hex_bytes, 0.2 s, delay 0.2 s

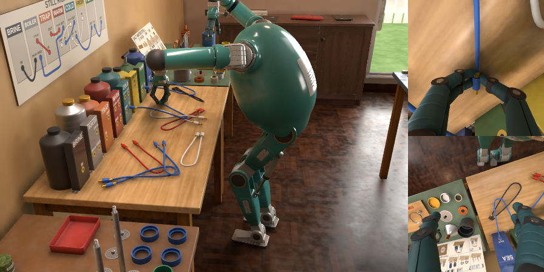R 42 521 2200, 0 100 0, -37 0 -93, 126, tips 0 -75 146, 12 74 147, -12 74 147. L -240 800 1978, -8 100 1, -83 -6 -55, 8, tips 0 15 144, 12 -9 146, -12 -12 146. Base. Camera 821, -1 45 89, 100 2 0

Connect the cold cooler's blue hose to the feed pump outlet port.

8008008008008008000008008008008008008008008008007B077767A80C82353AFFF800800800800800800800800800800800800
